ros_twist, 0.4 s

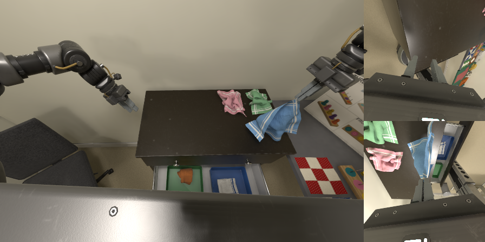R 477 -404 684, -8 29 -95, -93 -38 -3, 2. L 516 253 530, -13 -49 -86, -22 -84 50, 35. Base. Camera 120 3 1051, 54 2 -84, 4 -100 0

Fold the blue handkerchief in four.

right_twist: {linear: {x: 0.005, y: 0.167, z: 0.091}, angular: {x: 0.03, y: 0.08, z: -0.29}}
right_gripper: {position: 0.000}
left_twist: {linear: {x: 0.000, y: 0.000, z: 0.000}, angular: {x: 0.00, y: 0.00, z: 0.00}}
left_gripper: {position: 0.035}
cmd_vel: {linear: {x: 0.000, y: 0.000}, angular: {z: 0.000}}
